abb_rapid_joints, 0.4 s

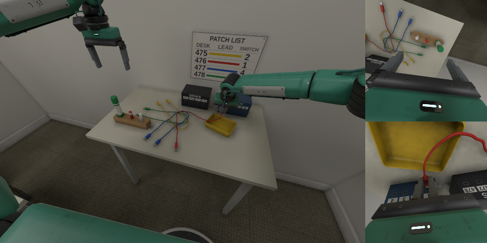R joints 105 17 -120 78 -89 59 -112, 747 -91 61, 34 -3 -94, 11 99 1, 12. L joints 131 51 -114 85 -66 101 -149, 600 379 330, 0 0 -100, 0 100 0, 110. Torso joints 515. Camera 137 17 531, 71 14 -69, 19 -98 0
T_ROB_R: MoveAbsJ [105.0,17.2,-120.4,77.7,-88.9,59.3,-112.4], vmax, fine, tool0;
T_ROB_R: g_MoveTo 12.4;
T_ROB_L: MoveAbsJ [131.0,51.0,-114.2,85.3,-66.1,100.7,-148.8], vmax, fine, tool0;
T_ROB_L: g_MoveTo 110.0;
Set_torso [515.3];

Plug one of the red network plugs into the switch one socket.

T_ROB_R: MoveAbsJ [104.3,16.9,-119.7,75.7,-87.3,60.0,-114.7], vmax, fine, tool0;
T_ROB_R: g_MoveTo 0.2;
